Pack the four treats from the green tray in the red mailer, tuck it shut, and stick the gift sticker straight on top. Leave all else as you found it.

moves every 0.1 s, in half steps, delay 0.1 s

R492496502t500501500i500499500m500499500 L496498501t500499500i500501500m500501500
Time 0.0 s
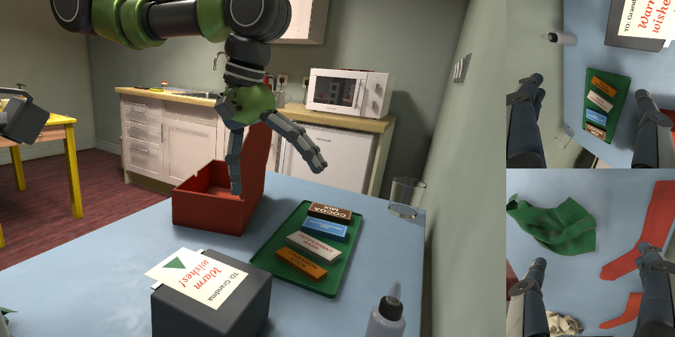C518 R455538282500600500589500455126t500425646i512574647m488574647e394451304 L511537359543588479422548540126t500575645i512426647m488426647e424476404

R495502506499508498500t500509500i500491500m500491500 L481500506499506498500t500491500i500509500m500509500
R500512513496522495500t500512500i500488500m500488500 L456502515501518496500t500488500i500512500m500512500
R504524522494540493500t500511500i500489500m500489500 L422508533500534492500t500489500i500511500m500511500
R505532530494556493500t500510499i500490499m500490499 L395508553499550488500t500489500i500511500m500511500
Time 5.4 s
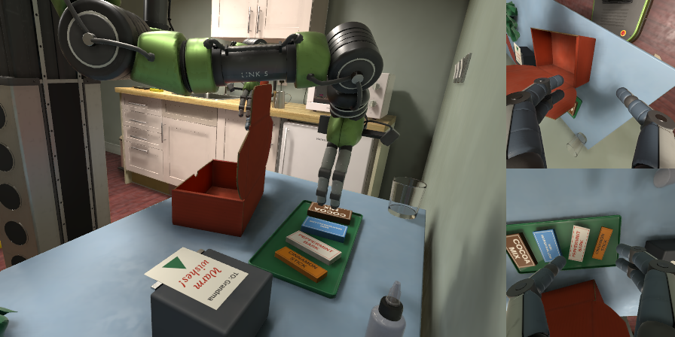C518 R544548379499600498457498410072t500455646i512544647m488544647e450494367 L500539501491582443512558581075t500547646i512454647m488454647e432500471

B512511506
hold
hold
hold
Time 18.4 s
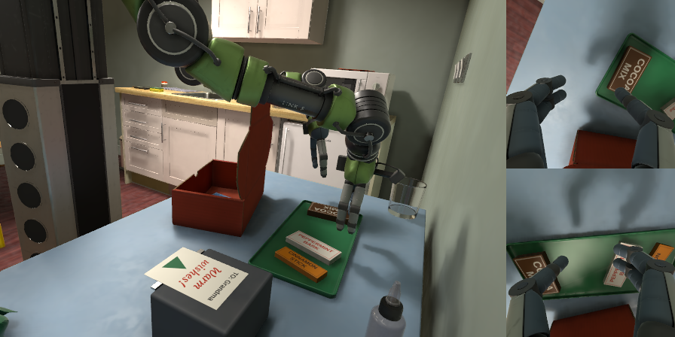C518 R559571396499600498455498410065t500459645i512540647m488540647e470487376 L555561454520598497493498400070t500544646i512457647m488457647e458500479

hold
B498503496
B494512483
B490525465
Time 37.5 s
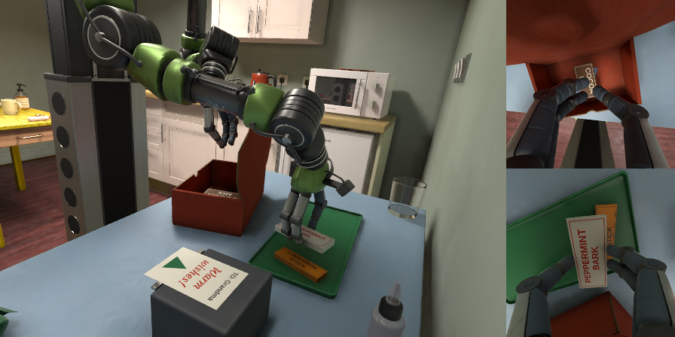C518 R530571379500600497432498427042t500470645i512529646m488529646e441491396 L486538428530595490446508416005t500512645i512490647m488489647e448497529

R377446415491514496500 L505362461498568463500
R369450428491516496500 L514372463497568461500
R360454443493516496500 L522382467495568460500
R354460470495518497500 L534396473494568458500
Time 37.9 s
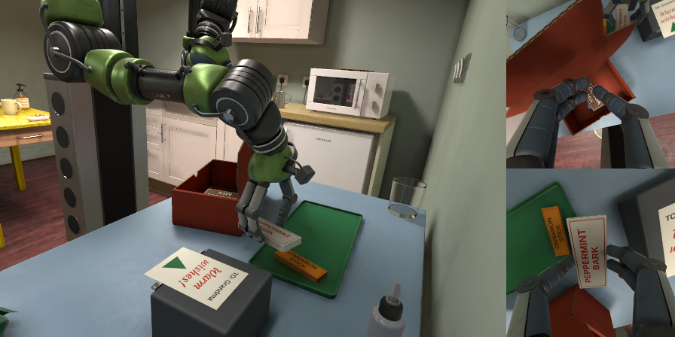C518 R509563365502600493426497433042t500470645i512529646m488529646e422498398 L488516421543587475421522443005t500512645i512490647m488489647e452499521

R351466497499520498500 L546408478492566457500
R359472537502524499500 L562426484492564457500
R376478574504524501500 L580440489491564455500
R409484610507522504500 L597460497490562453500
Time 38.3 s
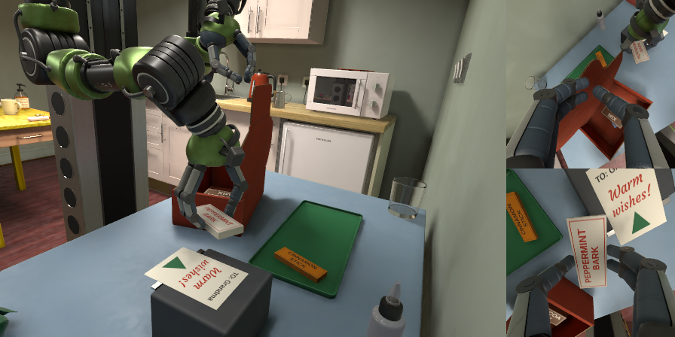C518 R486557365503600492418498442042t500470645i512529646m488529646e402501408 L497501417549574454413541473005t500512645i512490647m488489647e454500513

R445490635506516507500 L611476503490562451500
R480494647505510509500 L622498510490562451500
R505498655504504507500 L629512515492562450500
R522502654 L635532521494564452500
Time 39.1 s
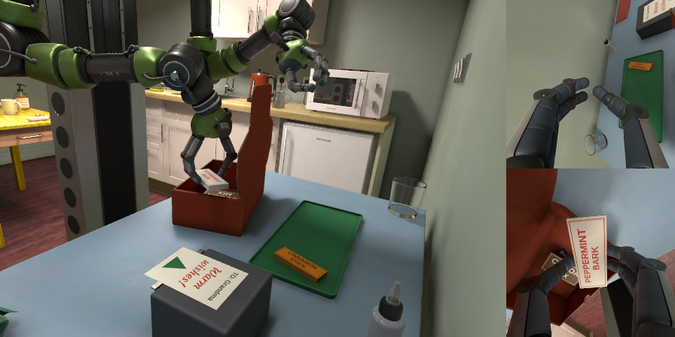C518 R481556411498600495414496449042t500470645i512529646m488529646e381498412 L538504420531546417446580524005t500512645i512490647m488489647e460501502

R538526639505496488500 L629570535506572469500
R533550601 L630566537508574471500
R526572559505498494500 L628564538509574472500
R517576524 L628560540509574474500
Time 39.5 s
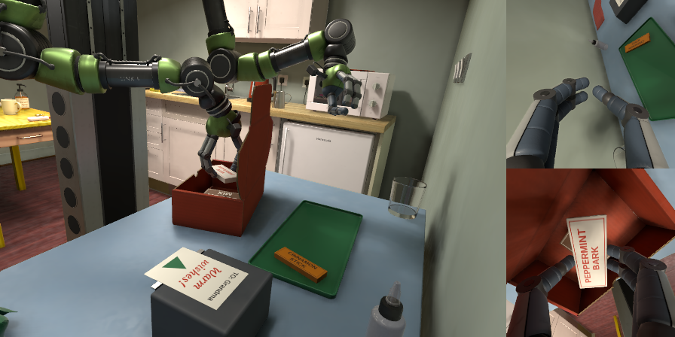C518 R487562432503600497415501447042t500470645i512529646m488529646e385499406 L559516426503546411475586544005t500512645i512490647m488489647e480498496

R510568507 L628556540512574476500
R502554501 L624552541513572473500
R500542500 L616548539515570473500
R498528501499500498500 L595540535516558475500
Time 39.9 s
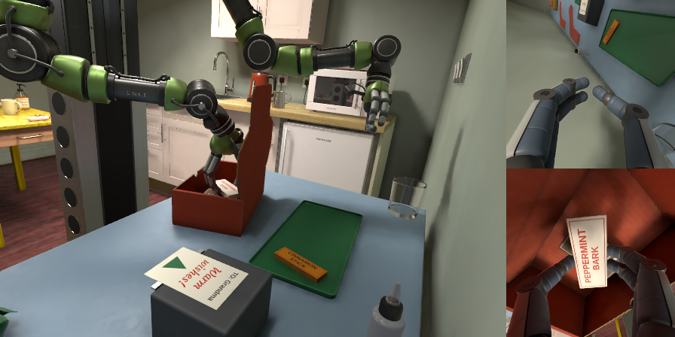C518 R489573434503600498415502447042t500470645i512529646m488529646e389500406 L580526433473552419508585552005t500512645i512490647m488489647e507486491

L572530527514546477500
L542518517510528485500
R496500499
hold
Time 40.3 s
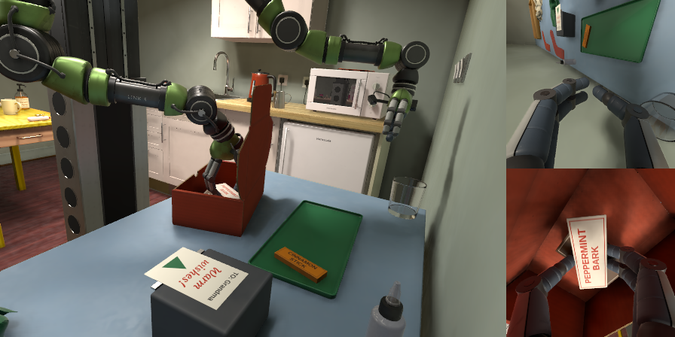C518 R489576434504600498415502447042t500470645i512529646m488529646e390500407 L592531438460560431530580553005t500512645i512490647m488489647e525470488

L498500501501502498500
hold
hold
hold
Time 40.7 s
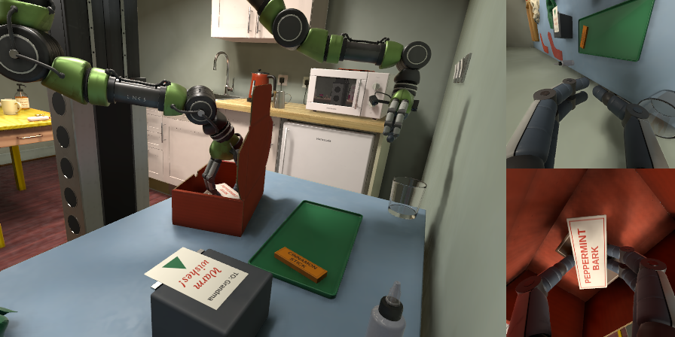C518 R489576434504600498415502447042t500470645i512529646m488529646e390500407 L592531439460561432532579553005t500512645i512490647m488489647e526469487

Rt500504499i500497499m500497500
Rt500499500i500499500m500499500
Rt500498500i500502500m500502500
Rt500498500i500503500m500503500
Rt500497500i500505500m500505500
Rt500494500i500507500m500508500
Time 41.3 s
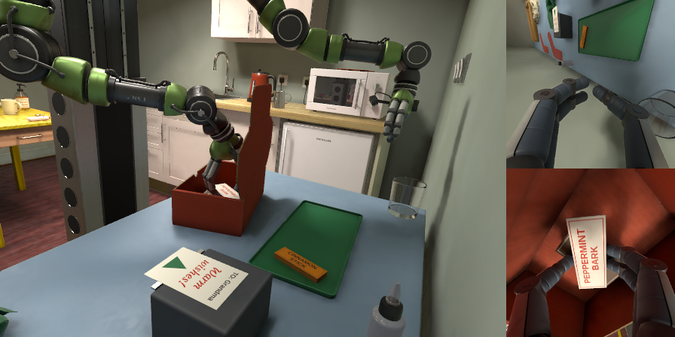C518 R489576434504600498415502447046t500467645i512531646m488530646e390500407 L592531438460562432532579553005t500512645i512490647m488489647e526469487

Rm500509501
Rm500509501
Rm500507501
Rm500506501
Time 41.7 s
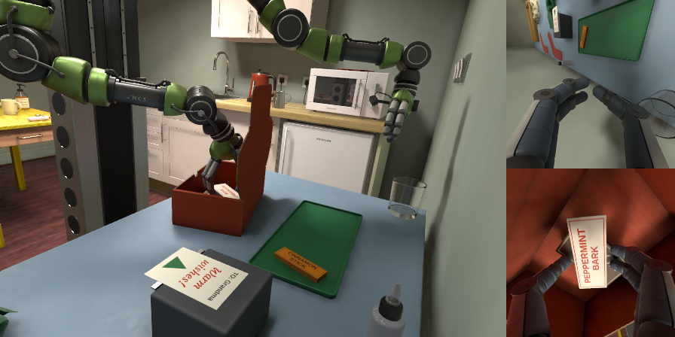C518 R489575434504600498415502447058t500462645i512537646m488537646e390500407 L592531438460562432532579553005t500512645i512490647m488489647e526469487

Rm500505501
R498498499
R496484499
R494460500
R490430495t500504500i500496500m500496500
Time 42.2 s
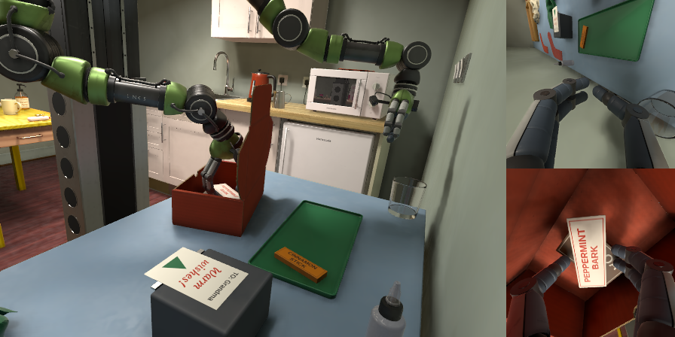C518 R489574434504600498415502447060t500462645i512537646m488541647e390500407 L592532438460562432532579553005t500512645i512490647m488489647e526469487

R483406486502500501500
R475408457504502507500
R465432416508504512500m500495499
R461460380508506514500t500502500i500498500m500498499
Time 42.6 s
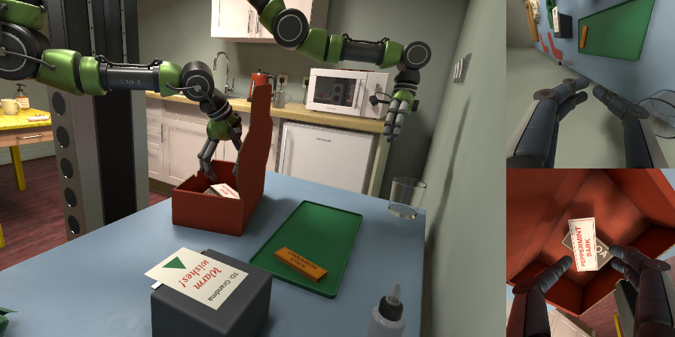C518 R486561430502600499415501447053t500465645i512534646m488537647e385499406 L592531438460561432532579553005t500512645i512490647m488489647e526469487

R459480360511508516500t500506499i500496499m500496499
R461490353512508513500t500501500i500499500m500499500
R461492351513508509500t500499500i500501500m500498500
R463494350512508505500
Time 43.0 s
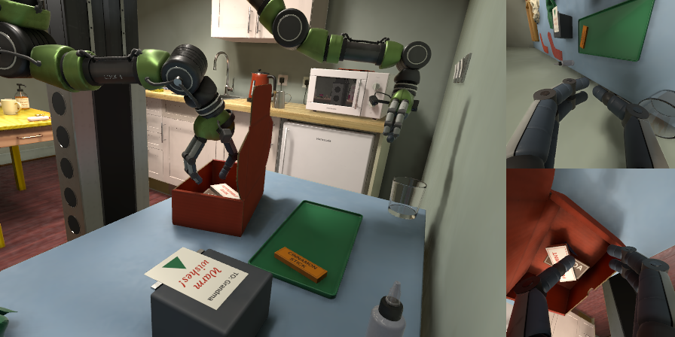C518 R480557408494600506413498451047t500468645i512532646m488534646e383499412 L592531438460562432532579553005t500512645i512490647m488489647e526469487

R465496350511506501500
R477498348508504500500
R498502351
R534508365500494500500
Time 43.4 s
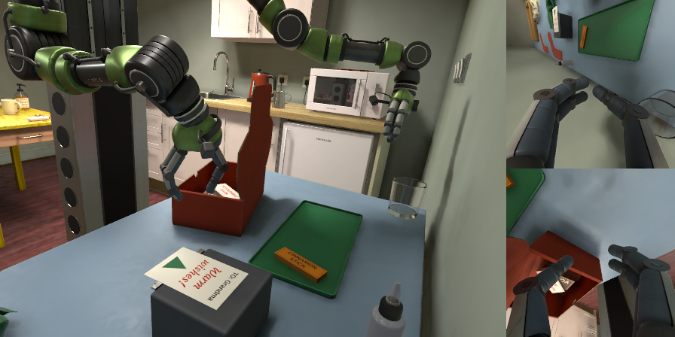C518 R476556383493599513411500454050t500466645i512533646m488533646e390500416 L592531438460562432532579553005t500512645i512490647m488489647e526469487

R577514392496488499500
R613520430491482498500
R634524465489480497500
R643528496490478495500
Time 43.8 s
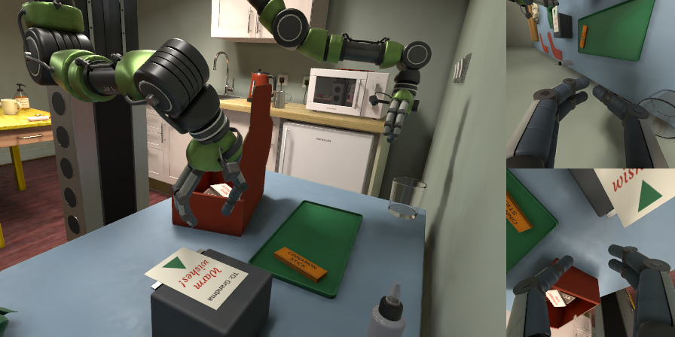C518 R489559366493599511415500448050t500466645i512533646m488533646e406501405 L592531438460562432532579553005t500512645i512490647m488489647e526469487

R642532515490478493500
R639538526491476490500
R634542532489478491500 L496496501
R621540529490480493500
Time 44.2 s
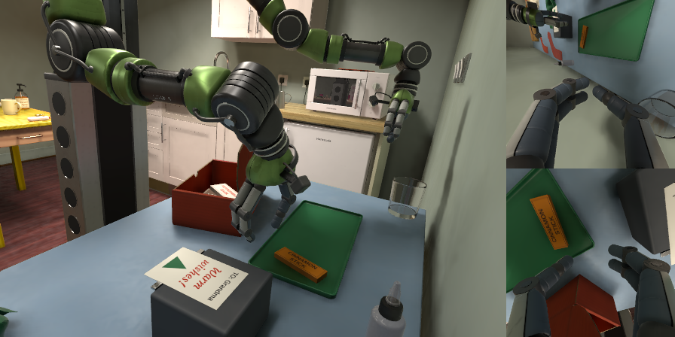C518 R513565369495600505422499437050t500466645i512533646m488533646e424497396 L592532438460562432532579553005t500512645i512490647m488489647e526469487

R600536523490484493500
R570524517492488494500
R536514510
hold
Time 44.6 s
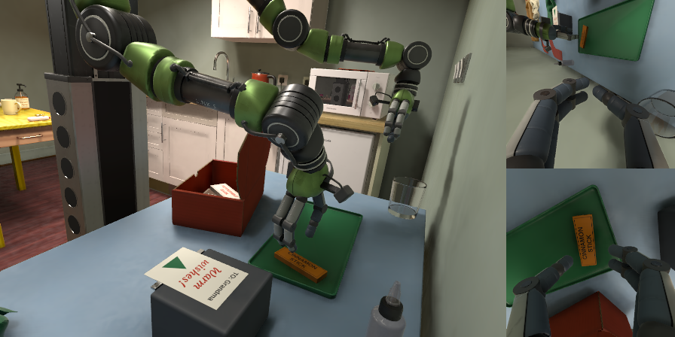C518 R529571372498600499428498430050t500466645i512533646m488533646e439491393 L593532438460562432532579553005t500512645i512490647m488489647e526469487

hold
hold
hold
hold
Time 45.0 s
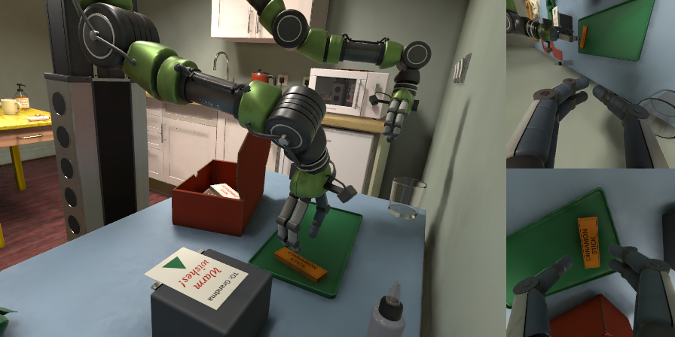C518 R530571373499600499429498430050t500466645i512533646m488533646e441490393 L592531438460562432532579553005t500512645i512490647m488489647e526469487

hold
R498516499
R498534499
R498542499
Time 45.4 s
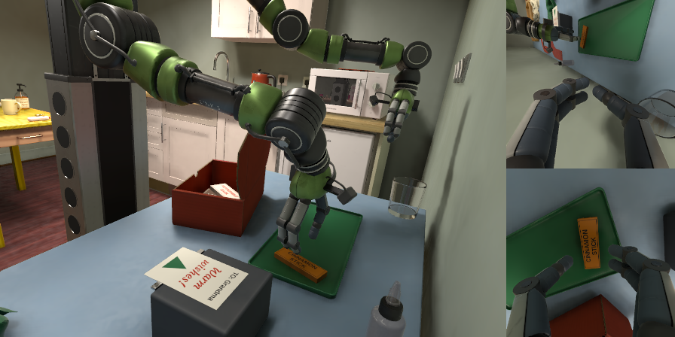C518 R530573373499600499429498430050t500466645i512533646m488533646e441490393 L592531438460562432532579553005t500512645i512490647m488489647e526469487

R498540501
R498532501500500500500
R496530501
R496528501
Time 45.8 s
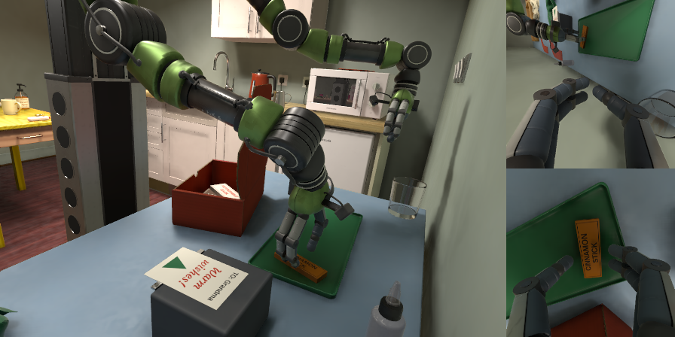C518 R530579373499600499429498430050t500466645i512533646m488533646e444488391 L592531438460562432532579553005t500512645i512490647m488489647e526469487

R498526501
R498518501
hold
hold
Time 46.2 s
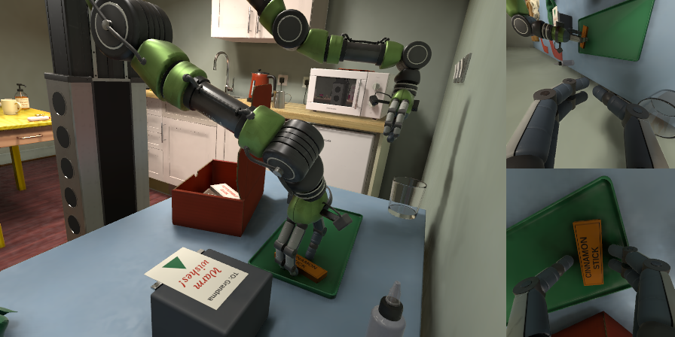C518 R530583373499600499429498430050t500466645i512533646m488533646e447486390 L592531438460562432532579553005t500512645i512490647m488489647e526469487

Rt500503500i500496500m500496500
Rt500511500i500488500m500489500
Rm500488500
Rt500511500i500488500m500488500
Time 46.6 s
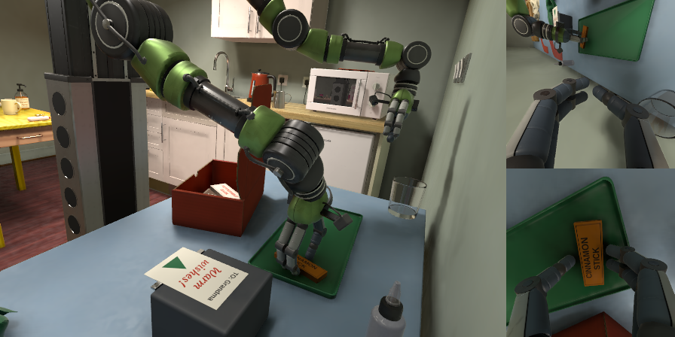C518 R531583373499600499429498430039t500471645i512527646m488528646e448486390 L592531438460562432532579553005t500512645i512490647m488489647e526469487

Rt500501500i500499500m500499500
Rt500504499i500498499m500498499
R494502500t500507497i500496498m500496498
hold
Rt500508498i500494499m500494499
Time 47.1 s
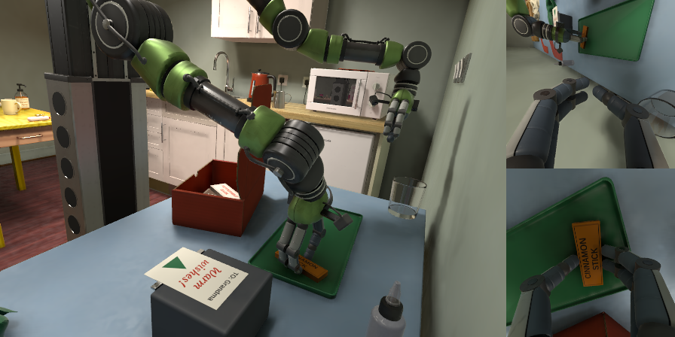C518 R530584373499600499429498430030t500475645i512523646m488523646e448486390 L592531438460562432532579553005t500512645i512490647m488489647e526469487

hold
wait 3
R496478499
R491454498
R468430489499502498500
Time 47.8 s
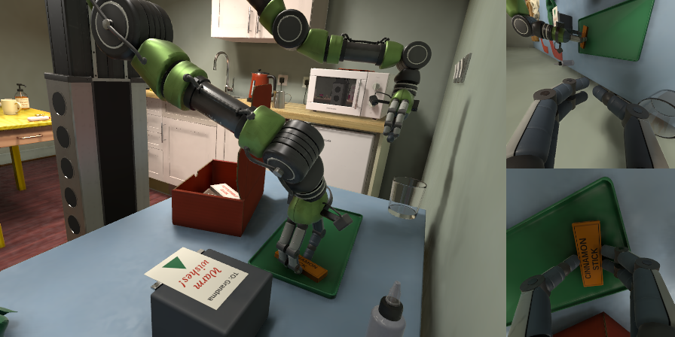C518 R530583373499600499429498430029t500476644i512522646m488523646e447486390 L592531438460562432532579553005t500512645i512490647m488489647e526469487

R438422480499504498500
R404422470499506496500
R383428463497508497500
R368434461495510497500
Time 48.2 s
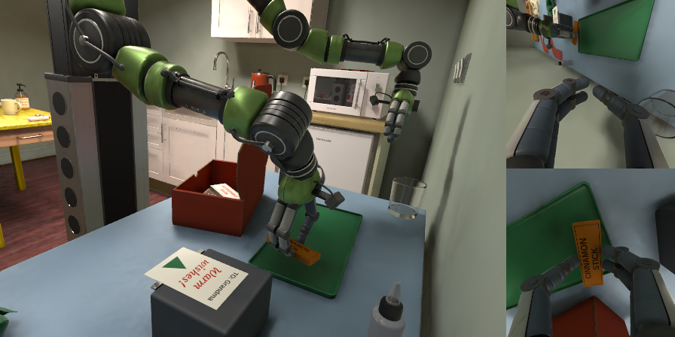C518 R523572370500600498428499431029t500476644i512523647m488523647e434494394 L593531438460561432531579553005t500512645i512490647m488489647e526469487

R361440465496512499500
R357444479496514499500
R356450498498516501500
R363460529500518500500
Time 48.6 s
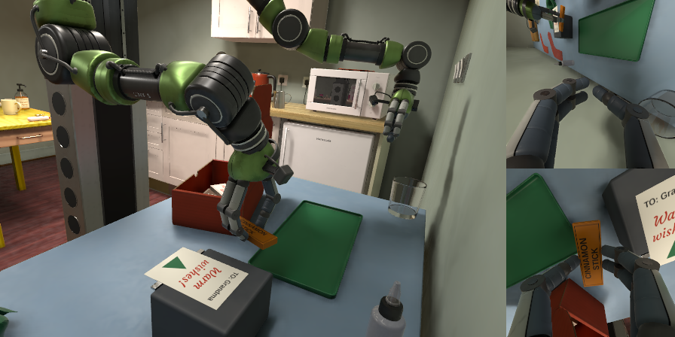C518 R501561364502600496423499436029t500477644i512523647m488523647e414500401 L592531438460561432532579553005t500512645i512490647m488489647e526469487

R375468563504518499500
R406480598506516500500
R441488626507514502500
R478496640
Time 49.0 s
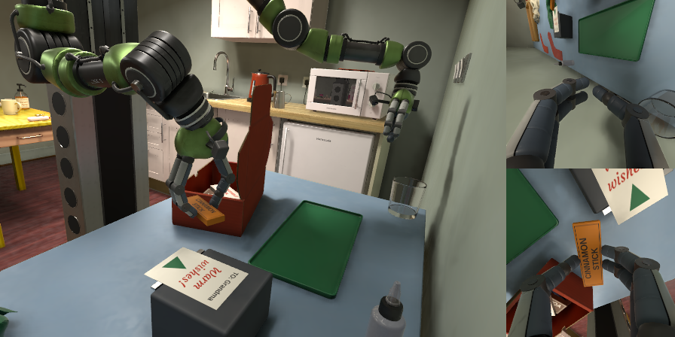C518 R481556371502600497417500444029t500477644i512523647m488523647e395500414 L592531438460561432532579553005t500512645i512490647m488489647e526469487

R503500647
R518504647
R525504649499500498500
R526506649499498496500
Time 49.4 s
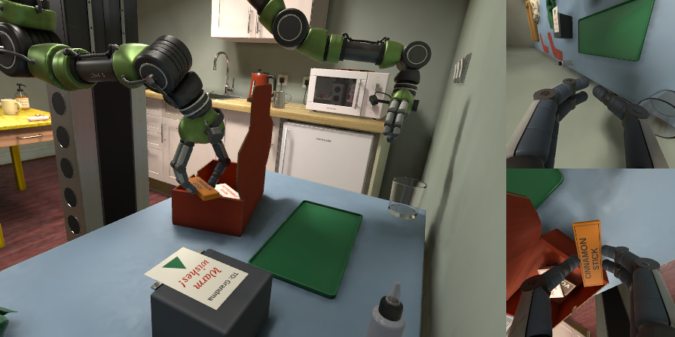C518 R479555395501600498415500447029t500477644i512523647m488523647e382499416 L592531438460562432532579553005t500512645i512490647m488489647e526469487

R529508650
R530512647501498496500
R532518641501500496500
R531540608
